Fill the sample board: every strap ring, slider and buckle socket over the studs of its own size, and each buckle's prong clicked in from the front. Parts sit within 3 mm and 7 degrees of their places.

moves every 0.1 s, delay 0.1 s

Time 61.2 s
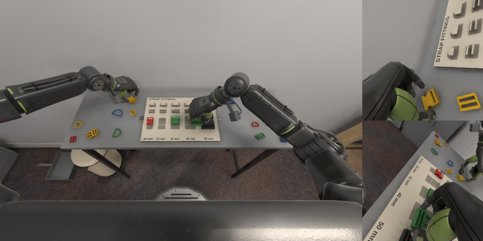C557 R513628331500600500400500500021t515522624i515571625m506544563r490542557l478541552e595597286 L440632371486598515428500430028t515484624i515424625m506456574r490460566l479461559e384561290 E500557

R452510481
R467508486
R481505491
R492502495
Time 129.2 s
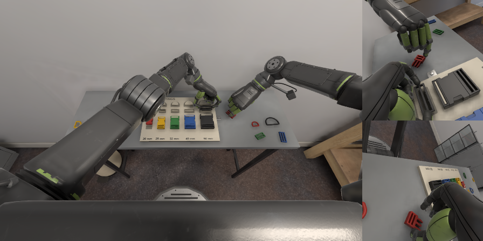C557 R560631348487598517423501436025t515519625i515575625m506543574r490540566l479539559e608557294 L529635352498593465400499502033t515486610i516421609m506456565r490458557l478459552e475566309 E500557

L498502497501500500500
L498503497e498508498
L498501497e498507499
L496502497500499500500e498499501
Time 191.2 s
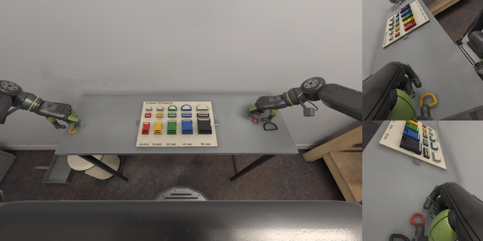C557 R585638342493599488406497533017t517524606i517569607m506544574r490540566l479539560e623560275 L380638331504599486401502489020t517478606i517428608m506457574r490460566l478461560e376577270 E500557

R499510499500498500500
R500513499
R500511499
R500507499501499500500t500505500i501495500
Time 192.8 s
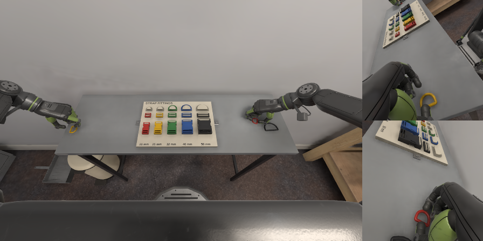C557 R585643342492599490409497541011t517528606i517565608m506544569r490540561l479539555e623563275 L380638331504599486401502489020t517478606i517428608m506457574r490460566l478461560e377577270 E500557

R495502497500532499500e511488481
R495502497500535500500m500500497r500501498e509485485
R495501497500531501500e506486490
R495501497500522501500m500501498r500501499l500501499e503488496
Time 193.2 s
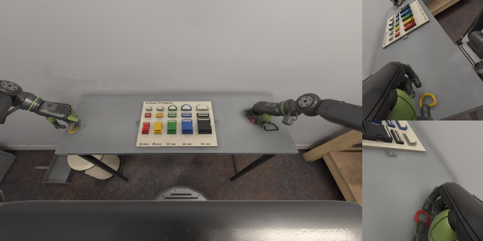C557 R582642342488599494441497581011t517528606i518565608m506544565r490541558l479540553e627556267 L380638331504599486401502489020t517478606i517428608m506457574r490460566l478461560e377577271 E500557

R496502498500516500500
R497502497500515500500r500502499
R497501497500514500500e501495498
R497500497500512501500
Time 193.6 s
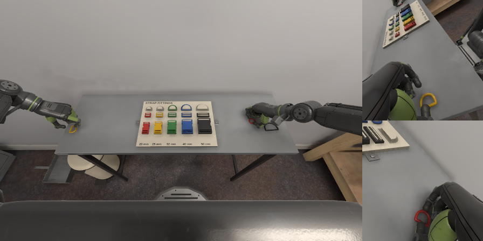C557 R581642342487599497460497592012t517528606i518565608m506545564r490542557l478541552e628552267 L381638331504599486401502489020t517478606i517428608m506457574r490460566l478461560e377577270 E500557

R498497498500509501500
R499492498
R497486499i501497498m500500501
R491479501501501500500r500500501
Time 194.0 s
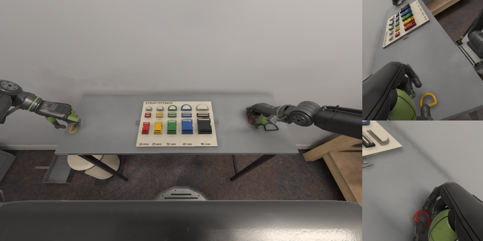C557 R580640342486599498468497595012t517528606i518565608m506545564r490543557l478541552e628553265 L380638331504599486401502489020t517478606i517428608m506457574r490460566l478461560e376577270 E500557

R480479502500502500500l500500501
R466484504500503500500m500500501
R451491505500503500500
R439496507499504500500
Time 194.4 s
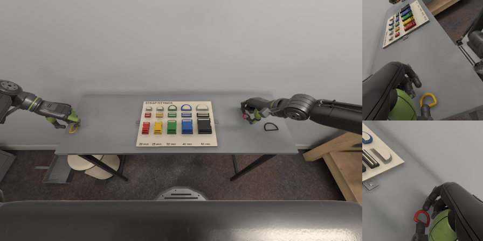C557 R565633344486599499472497596012t517528606i518565607m506545565r490543558l478541553e626554270 L380638331504599486401502489020t517478606i517428608m506457574r490460566l478461560e376577270 E500557

R433499508499505500500
R430499509500506501500
R430498508500506501500i500496499l501500500e461516548
R431498508500506500500m500500499e452516548
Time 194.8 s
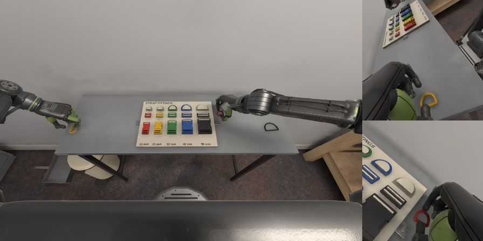C557 R535633348485599499480498598012t517528606i518565607m506545565r490543558l478541553e613561290 L380638331504599486401502489020t517478606i517428608m506457574r490460566l478461560e377577270 E500557

R432499509500506500500r500500499l501500499e447516544
R431500508500506501500e442515539
R431498508500505501500e438513533 L501498499
R432498508500505501500e435512527
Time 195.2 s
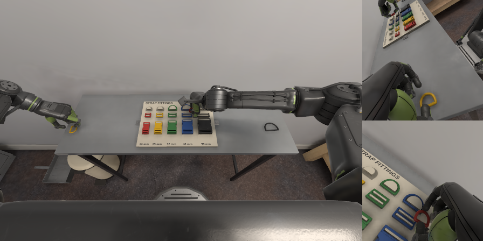C557 R508633352484599500487498599012t517527606i518565608m506545565r490542558l479541552e595566304 L381638331504599486401502489020t517478606i517428608m506457574r490460566l478461560e377577270 E500557

R431499508501506501500e431512521
R431501508501506500500e427509515
R436503507500505500500e431508507
R445505506500504501500
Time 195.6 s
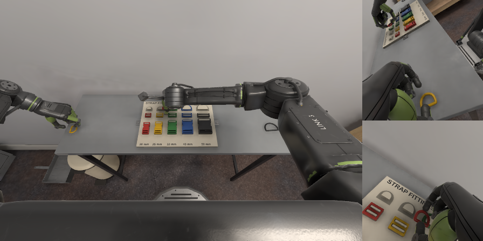C557 R478633356484599501496499600012t517527606i518565608m506545565r490542557l479541552e565571314 L381638331504599486401502489020t517478606i517428608m506457574r490460566l478461560e377577270 E500557

R458506505501503501500e452515494
R473504504501502501500e468514492
R486502502
hold
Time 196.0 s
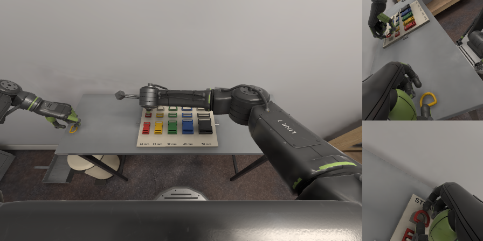C557 R461636358483599501500499600012t517527606i518565608m506545565r490542557l479541552e544576312 L381638331504599486401502489020t517478606i517428608m506457574r490460566l478461560e377577270 E500557

R501500500501500500500
hold
hold
hold
hold
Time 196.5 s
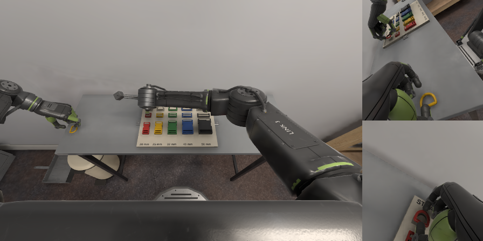C557 R461636358483599501500499600012t517527606i518565608m506545565r490542557l479541552e543577312 L381638331504599486401502489020t517478606i517428608m506457574r490460566l478461560e377577270 E500557

hold
R502498499
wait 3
R501500499
R502500500499500500500
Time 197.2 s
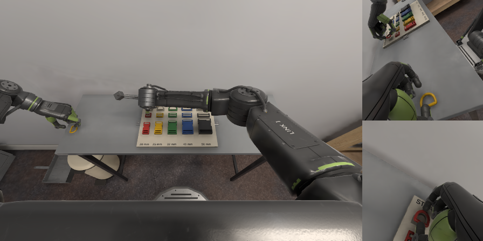C557 R461636358483599501500499600012t517527606i518565608m506545565r490542557l479541552e543577312 L381638331504599486401502489020t517478606i517428608m506457574r490460566l478461560e377577270 E500557

R502500500499500499500
R502500500499500499500
R502501499
R501502499
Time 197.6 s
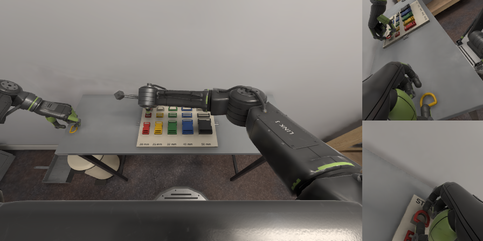C557 R462637359484599500500500600012t517527606i518565608m506545565r490542557l479541552e543577312 L381638331504599486401502489020t517478606i517428608m506457574r490460566l478461560e377577270 E500557

R501503499
R501503499
R501502499
R501501499
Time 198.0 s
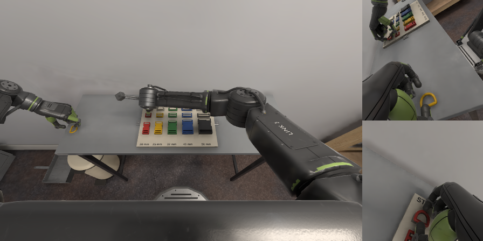C557 R462638359484599500500500600012t517527606i518565608m506545565r490542557l479541552e543577312 L381638331504599486401502489020t517478606i517428608m506457574r490460566l478461560e377577270 E500557

hold
R501500499
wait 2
R501501499i500498499 L501501498500501500500
Rt500500501i500499500 L501505498500503500500
Rt500498500i500502500 L501510498
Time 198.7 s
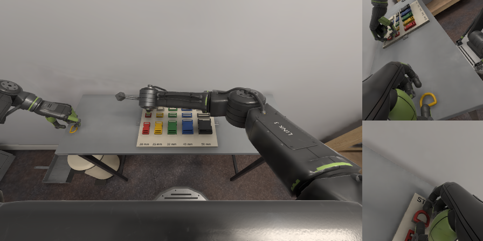C557 R462639359484599500500500600012t517528606i518565608m506545565r490542557l479541552e543578312 L381639331504599486401503490020t517478606i517428608m506457574r490460566l478461560e378577271 E500557

Rt500497501i500503500 L500512499500501500500
R501498498 L500511499
R501494498t500498500 L501506499t500495500i500505500
R504489498t500498500 L501502498
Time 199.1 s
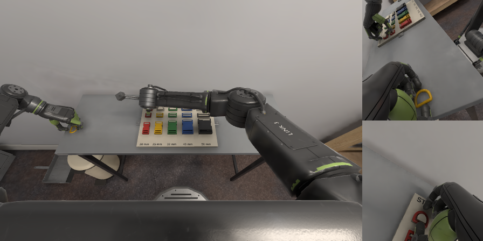C557 R462639359484599499500501600015t518526607i517567608m506545565r490542557l479541552e543578311 L381644331504599486400503492020t517478606i517428608m506457574r490460566l478461560e379579272 E500557

R509485498t499494500i499506500m500499503r500500502l500499502 Li500505500
R521488496t498491501i499510500m500499506r500500504 Li501505500
R534492494500499500500t498493500m500500506l500499505 Li501505500
R548496492t499496500i499505500m500500506r499500504l500499504e547496502 Lt500502500i500501499
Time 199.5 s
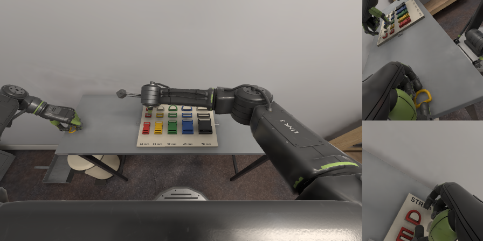C557 R466634358484599500500500600023t517520607i517573608m506544567r490542559l479540554e548576313 L381644331504599486400503492014t517474606i517434608m506457574r490460566l478461560e379579272 E500557

R559498490500499500500r499500502l500500503e557495498 Lt500499500i500502498m500500498r500500499l501500499
R564499488m500500503r500500502l500500502e561495492 Li500503498m500500497r500500497l501500497
R566500487500499499500r500500502l500500502e562496485 Lt500497500m500500497
R567500487500498499500e562493480 Li501504499m500500497r500500497
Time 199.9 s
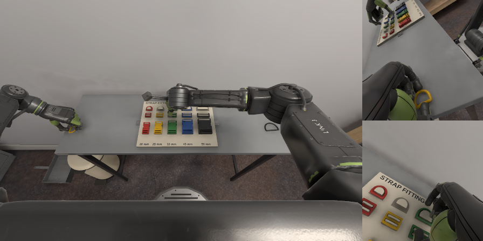C557 R489633354484599501499499600029t516516607i516578608m506544573r490542563l478539558e572574311 L380644331504599486400503492014t517475606i517435607m506457573r490460565l479461559e379579272 E500557

R567501487r500499501e561491474 L502500499t500497499m500500497r500500497l501499497
R567500488l501500501e558489469 L502500499500495500500m500500497
R566500488500499500500r500499501e554488464 L501500499500488500500m500500497r500500497
R566500488500498500500r500499501e551484460 L500499498500477500500i500505498m500500497r500499497l500499498
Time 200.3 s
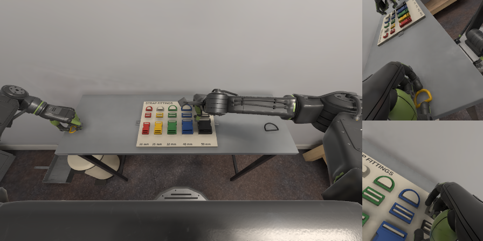C557 R522633348485599501497499600029t516516607i516578608m506544574r490541565l479539559e605569296 L380644331504599486401502487013t517473606i518434608m506457569r490460561l479460555e377579270 E500557

R566499488 L500499497500466500500
R567499488500499500500r500499501 L500500497500456500500m500499498
R566500487500499499500 L500500498500451500500
R566500488500499499500 L501500498501453499500m500499498r500499499l500499499
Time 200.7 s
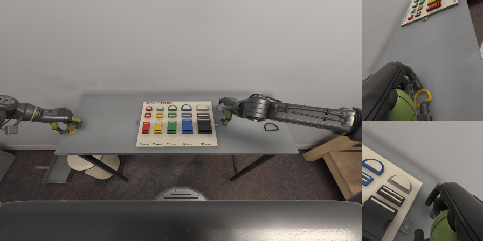C557 R551633343485599501495498600029t516516607i516578608m506544574r490540566l479539560e623562275 L380644331510599490422501437013t517473606i517434608m506456566r490459558l479459553e369572252 E500557

R567500489500499500500 L501500499501459499500
R567501489500499500500 L501499499501472500500
R564503490500499500500 L501498499501483500500
R556505491500499500500 L501493499500491500500
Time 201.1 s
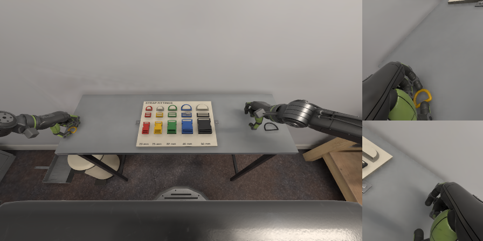C557 R576634339486599501493498600029t516516607i516578608m506544574r490540566l479539560e630556259 L379644331513599497461502408013t517473606i517434608m506455564r490458558l478458552e366562245 E500557

R547507492501499500500 L502488500
R534506494 L507482501
R520504496 L514479503500499500500
R509501498 L526482507500497499500
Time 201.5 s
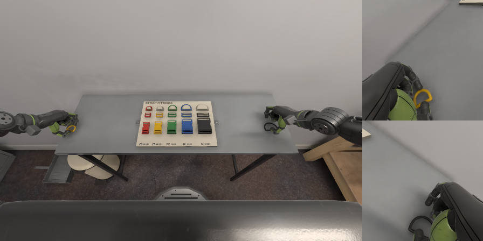C557 R598636335486599502492497600029t516516607i516578608m506544574r490540566l479539560e632553248 L382638332513599498469502405013t518473606i517434608m506455564r490458558l478458552e365553245 E500557

L539489511500496499500
L551496514499496499500
L556499515499495500500e506534513
L559500517500494500500
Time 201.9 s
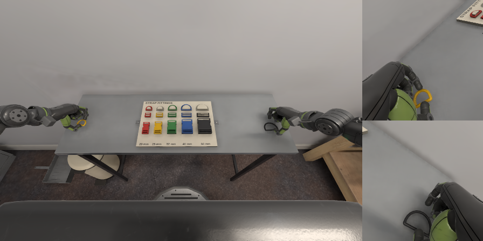C557 R599637335486599502492497600029t516516607i516578608m506544574r490540566l479539560e632553248 L400634337515599498474502403013t518473606i517434608m506455564r490458558l478458552e366563247 E500557

L562499519501494499500
L564500518500494499500
L564499519500494500500
L564499519500494500500
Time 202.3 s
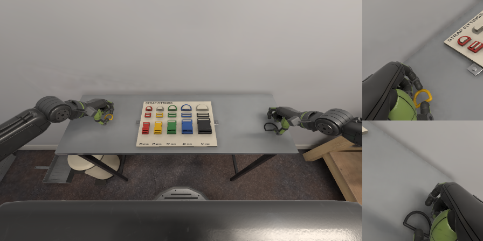C557 R599637335486599501492497600029t516516607i516578608m506544574r490540566l479539560e632553248 L428634345516599499483502402013t518473606i517434608m506455564r490458558l478458552e376584259 E500557

L563500518500494500500
L564500518501493500500
R500499499 L564501518501494500500
L556503516500495499500e546520532
